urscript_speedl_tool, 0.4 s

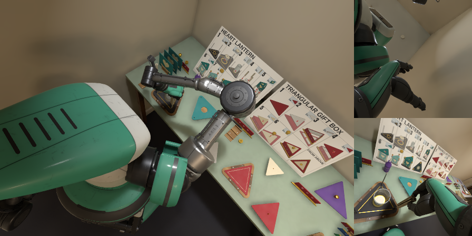R 62 759 440, 3 100 3, 98 -4 18, 1, tips 16 35 124, 16 58 125, 7 45 63, -10 43 56, -22 42 50. L -417 705 349, -51 -54 67, -60 78 17, 96, tips 15 12 123, 21 -106 124, 4 -106 125, -13 -107 122, -28 -104 102. Base. Camera 945, 9 92 39, 99 -10 0

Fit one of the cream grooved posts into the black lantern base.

speedl(in_tool([-0.002, -0.004, 0.111, 0.00, 0.00, 0.00]), a=5) # right
rq_move(255) # right
set_thumb([0.000, 0.000, 0.000]) # right
set_index([0.000, 0.000, 0.000]) # right
set_middle([0.000, 0.000, 0.000]) # right
set_ring([0.000, 0.000, 0.000]) # right
set_little([0.000, 0.000, 0.000]) # right
speedl(in_tool([0.000, 0.000, 0.000, 0.00, 0.00, 0.00]), a=5) # left
rq_move(0) # left
set_thumb([0.000, 0.000, 0.000]) # left
set_index([0.000, 0.000, 0.000]) # left
set_middle([0.000, 0.000, 0.000]) # left
set_ring([0.000, 0.000, 0.000]) # left
set_little([0.000, 0.000, 0.000]) # left
set_base([0.000, 0.000, 0.000])
